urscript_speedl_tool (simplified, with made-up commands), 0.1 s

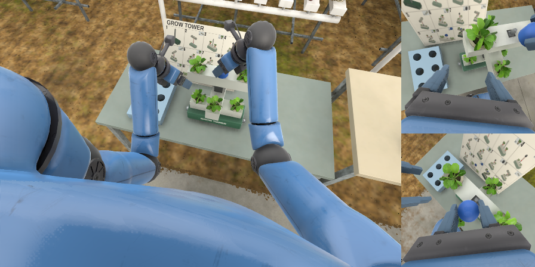R 77 531 518, -33 87 38, 76 0 65, 46. L -82 566 503, 33 85 42, 79 -1 -61, 86. Base. Camera 891, 0 90 44, 100 0 0

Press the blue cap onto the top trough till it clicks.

right: speedl(in_tool([0.044, 0.054, 0.057, 0.00, 0.00, 0.00]), a=5)
right: rq_move(156)
left: speedl(in_tool([0.000, 0.000, 0.000, 0.00, 0.00, 0.00]), a=5)
left: rq_move(23)
set_base([0.000, 0.000, 0.00])
